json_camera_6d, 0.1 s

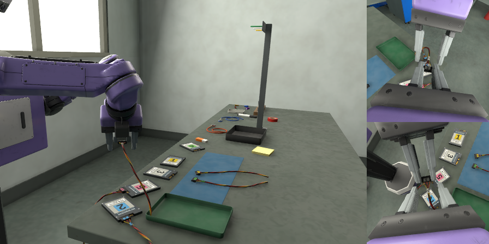R -163 57 741, -15 68 72, 97 -3 23, 50. L -171 40 777, 16 79 -60, -97 3 -22, 23. Camera 409, 3 -97 -24
{"right": {"position": [-0.163, 0.057, 0.741], "rotation": [-0.174, -0.733, 0.658, 0.974, -0.029, 0.225], "gripper": 0.050}, "left": {"position": [-0.171, 0.040, 0.777], "rotation": [0.157, -0.616, -0.772, -0.975, 0.028, -0.221], "gripper": 0.023}}

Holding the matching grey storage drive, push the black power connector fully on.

{"right": {"position": [-0.165, 0.060, 0.755], "rotation": [-0.176, -0.721, 0.670, 0.974, -0.027, 0.226], "gripper": 0.050}, "left": {"position": [-0.171, 0.040, 0.776], "rotation": [0.157, -0.616, -0.772, -0.975, 0.028, -0.221], "gripper": 0.000}}
